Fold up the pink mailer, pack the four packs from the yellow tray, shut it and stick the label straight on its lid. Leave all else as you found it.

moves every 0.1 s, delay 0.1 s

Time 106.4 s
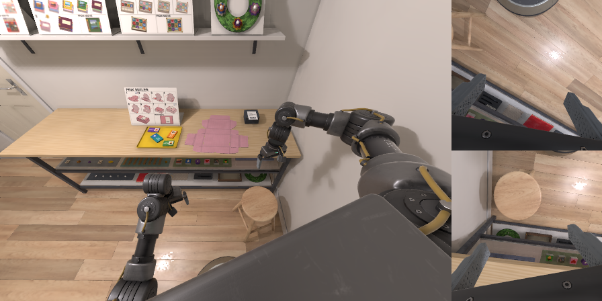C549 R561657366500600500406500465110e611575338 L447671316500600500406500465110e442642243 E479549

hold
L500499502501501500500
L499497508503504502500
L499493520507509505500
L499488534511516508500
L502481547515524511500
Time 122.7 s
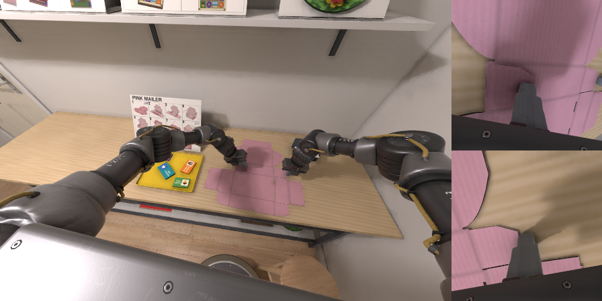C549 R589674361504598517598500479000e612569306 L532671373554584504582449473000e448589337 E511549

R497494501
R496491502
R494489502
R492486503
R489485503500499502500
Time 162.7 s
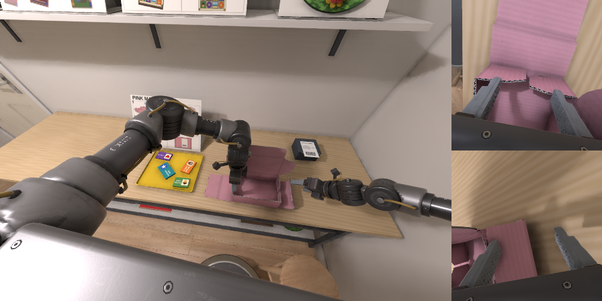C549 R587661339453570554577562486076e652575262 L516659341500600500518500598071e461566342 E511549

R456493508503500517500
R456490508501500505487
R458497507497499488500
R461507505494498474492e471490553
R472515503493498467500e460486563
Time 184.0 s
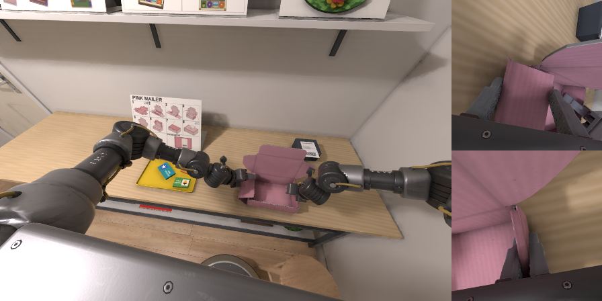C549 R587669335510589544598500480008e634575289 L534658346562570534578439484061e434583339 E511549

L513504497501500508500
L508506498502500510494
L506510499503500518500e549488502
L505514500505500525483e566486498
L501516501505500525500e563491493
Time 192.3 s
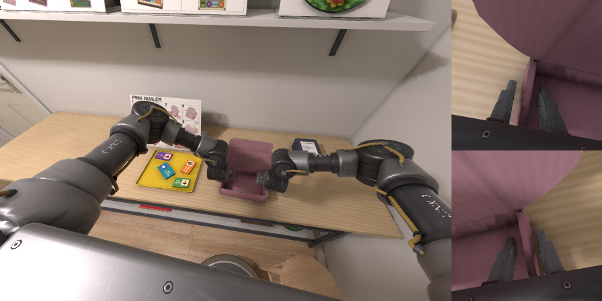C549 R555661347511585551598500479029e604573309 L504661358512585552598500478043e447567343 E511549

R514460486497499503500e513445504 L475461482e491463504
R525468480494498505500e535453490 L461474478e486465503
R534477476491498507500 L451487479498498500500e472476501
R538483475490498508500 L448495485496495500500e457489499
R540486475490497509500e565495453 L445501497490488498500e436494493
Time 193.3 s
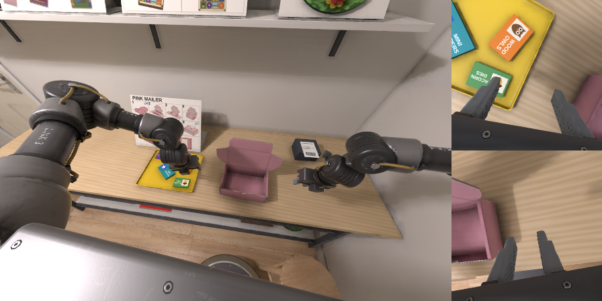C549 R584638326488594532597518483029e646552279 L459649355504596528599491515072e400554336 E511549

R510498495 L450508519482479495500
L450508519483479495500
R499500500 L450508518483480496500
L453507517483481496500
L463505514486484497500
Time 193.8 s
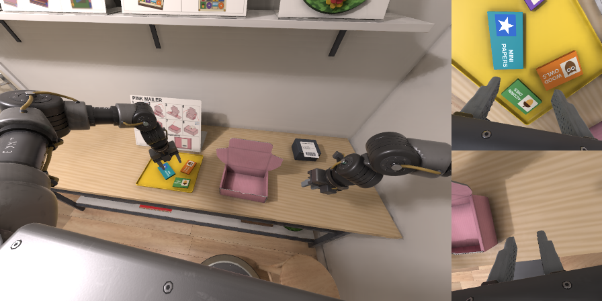C549 R587637324486595530597520484029e648552276 L434653364507600498585495552072e390556329 E511549

L473504510490488498500
L486502505495493499500
L494501502
hold
hold
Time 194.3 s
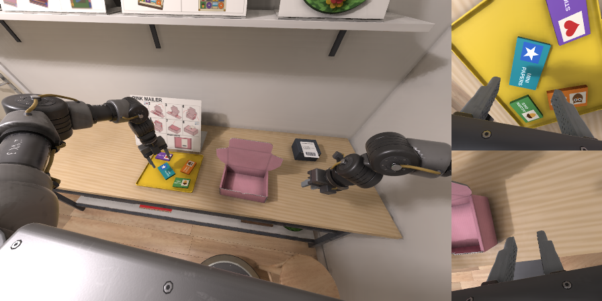C549 R587637324486595529597520484029e648552276 L424655368512598487576500565072e390557330 E511549

hold
L501510499
L501521498
L500531497e507515504
L500535498
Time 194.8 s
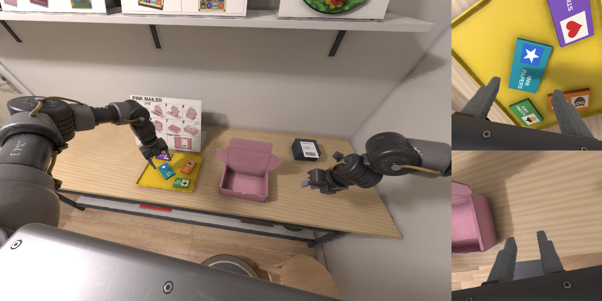C549 R587637324486595529597520484029e648552276 L424660368511598487577500564072e392561331 E511549

L500531499
L501523500
L500515500
L500509499
L500504500
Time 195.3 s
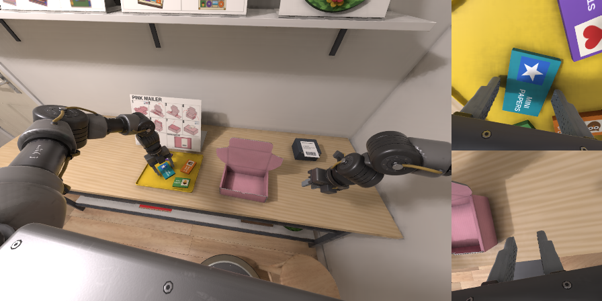C549 R587637324486595529597520484029e648551276 L424672367511598487577500564072e395567331 E511549

hold
hold
L500500500500501500460
L500500500500501500460
L500500500500500500460
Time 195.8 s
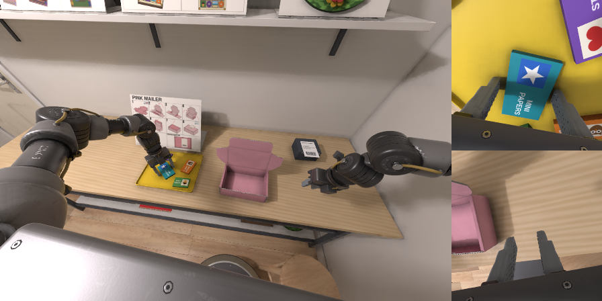C549 R587637324486595529597520484029e648551276 L424673367511599487577500564063e395567332 E511549

L500500500500500500460
L500498500500500500490
L500489500500500500490
L500478500500500500490
L500470500
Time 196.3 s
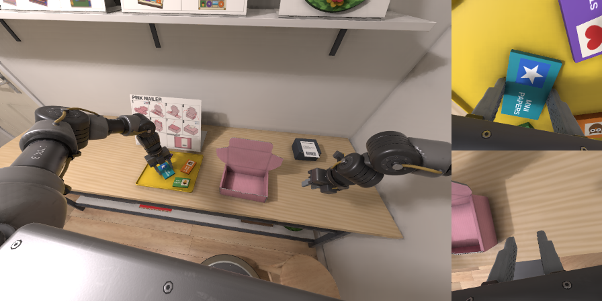C549 R587637324486595529597520484029e648551276 L424670367511599487577500564057e394565331 E511549

L500470499
L500480499
hold
hold
hold
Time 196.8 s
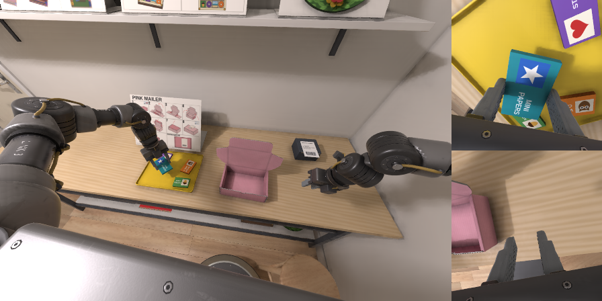C549 R587637324486595529597520484029e648551276 L424660367511599487577500564057e391560330 E511549

L501482499
L506465497500498500500
L523464492500493500500e496479498
L541475485500487500500
L552487481500483500500
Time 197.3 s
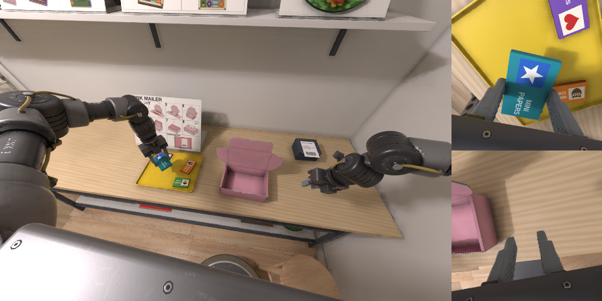C549 R587636324486595529597519484029e648551276 L430649365512599488573500569057e390553330 E511549

L555494480499482500500
L555497480499482500500
L555497480500482500500
L555497480500483499500
L555497479500483499500e530504515
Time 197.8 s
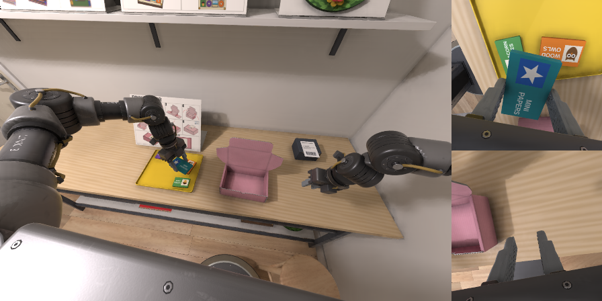C549 R587636324486595529597519484029e648551276 L458646355514599492547500588057e399556335 E511549

L556497480500482499500
L555498482500483500500
L556500484499488500500
L556501487499493500500
L557502490
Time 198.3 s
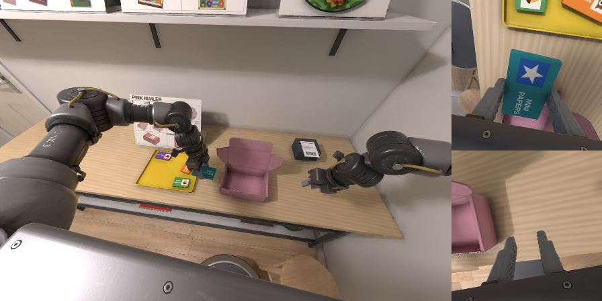C549 R587637324486595529597519484029e648551276 L487645345516599496523500597057e421560342 E511549

L558503492e555505508
L559504492e558503505
L558505493e556504501
L555506494e555504498
L551507496
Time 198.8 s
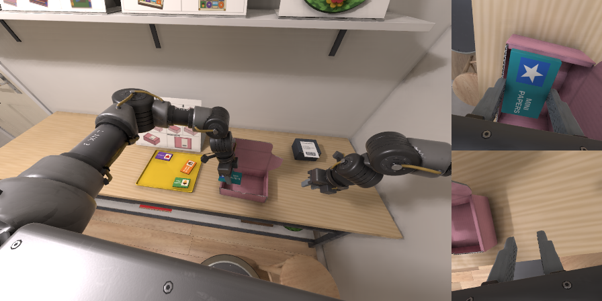C549 R587637324486595529597520484029e648552276 L516648341516599496521501598057e450563344 E511549

L540508499
L529509501
L515506502
hold
hold
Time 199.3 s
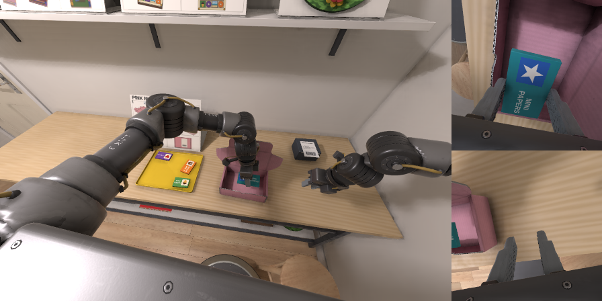C549 R587637324486595529597520484029e648551276 L532651341516599496521500598057e463564341 E511549

hold
hold
L500512500
L500525501
L500536502
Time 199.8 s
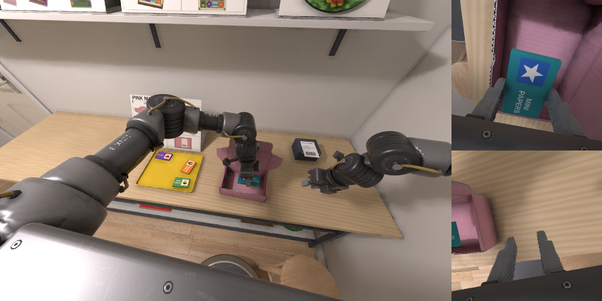C549 R587637324486595529597520484029e648551276 L532654341516599496521501598057e464568341 E511549

L501539503
L501535501
L500526500
L500516500
L499510500501500500514
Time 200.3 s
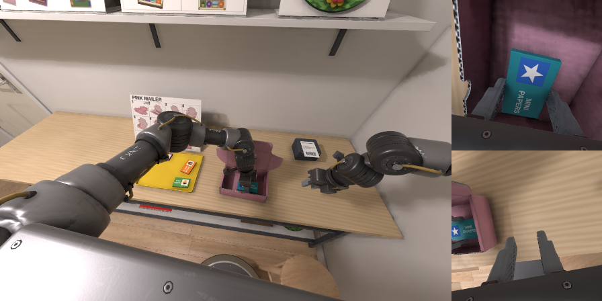C549 R587637324486595529597520484029e648551276 L532671341516599496521500598057e466578338 E511549

L500504500500500500508
L500501500
L500501500500500500500
hold
hold
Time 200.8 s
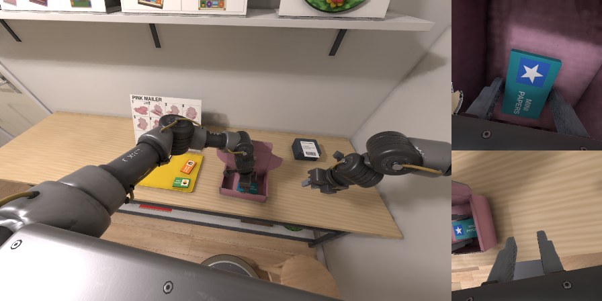C549 R587637324486595529597520484029e648551276 L533673341517599496521500598065e466579338 E511549

hold
hold
L499487499
L499472498e494479507
L497458497
L492452494500500500504
